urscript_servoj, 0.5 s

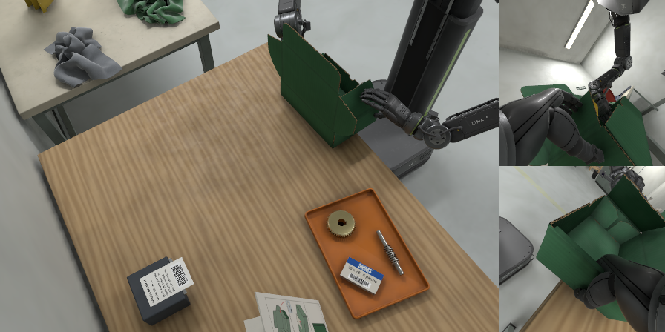R joints 44 27 -65 88 -112 67 135, 457 -47 797, 1 -17 -99, -5 98 -17, 4, tips 12 36 102, 15 52 103, 4 53 103, -10 53 101, -23 54 91. L joints -3 60 -32 96 -11 54 53, 386 203 880, 30 -77 -56, -20 52 -83, 75, tips 13 4 104, 17 -84 104, 3 -83 106, -11 -84 102, -23 -83 88. Torso joints 754. Base. Camera 1035 694 1872, -21 -45 -87, -85 52 -6
servoj([0.7604, 0.4790, -1.1385, 1.5357, -1.9464, 1.1775, 2.3616]) # right
rq_move(243) # right
set_thumb([0.012, 0.036, 0.102]) # right
set_index([0.015, 0.052, 0.103]) # right
set_middle([0.004, 0.053, 0.103]) # right
set_ring([-0.010, 0.053, 0.101]) # right
set_little([-0.023, 0.054, 0.091]) # right
servoj([-0.0583, 1.0523, -0.5574, 1.6686, -0.1844, 0.9344, 0.9186]) # left
rq_move(17) # left
set_thumb([0.013, 0.004, 0.104]) # left
set_index([0.017, -0.084, 0.104]) # left
set_middle([0.003, -0.083, 0.106]) # left
set_ring([-0.011, -0.084, 0.102]) # left
set_little([-0.023, -0.083, 0.088]) # left
set_torso([0.754])
set_base([0.000, 0.000, 0.0000])

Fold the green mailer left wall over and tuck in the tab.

servoj([0.7568, 0.4708, -1.1463, 1.5185, -1.9547, 1.1735, 2.3594]) # right
rq_move(254) # right
set_thumb([0.018, 0.068, 0.081]) # right
set_index([0.016, 0.037, 0.098]) # right
set_middle([0.005, 0.050, 0.102]) # right
set_ring([-0.009, 0.049, 0.101]) # right
servoj([0.0873, 1.1320, -0.6845, 1.7174, -0.3535, 0.8456, 1.0910]) # left
rq_move(62) # left
set_thumb([0.013, -0.003, 0.105]) # left
set_index([0.018, -0.076, 0.105]) # left
set_middle([0.003, -0.078, 0.106]) # left
set_ring([-0.011, -0.075, 0.102]) # left
set_little([-0.023, -0.081, 0.090]) # left
set_base([0.000, 0.000, 0.0001])
